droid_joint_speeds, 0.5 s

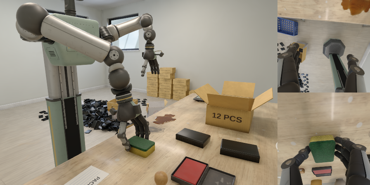R joints 91 26 -119 74 -51 -2 50, 679 -198 30, 26 3 -96, 0 100 3, 64, tips 0 -44 145, 23 37 146, 0 38 146, -23 37 146. L joints 130 55 -126 127 -75 16 -114, 428 286 217, 0 0 -100, 0 -100 0, 126, tips 0 76 145, 23 -74 147, 0 -74 147, -23 -74 147. Torso joints 827. Camera 1036 -655 340, -58 78 -22, 81 59 -1

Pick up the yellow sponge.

[0.00, 0.00, 0.00, 0.00, 0.00, 0.00, 0.00, 0.84, 0.000, 0.045, -0.010, 0.000, -0.031, -0.004, 0.000, -0.030, -0.004, 0.000, -0.031, -0.004, 0.00, 0.00, 0.00, 0.00, 0.00, 0.00, 0.00, 0.00, 0.000, 0.000, 0.000, 0.000, 0.000, 0.000, 0.000, 0.000, 0.000, 0.000, 0.000, 0.000, 0.000]
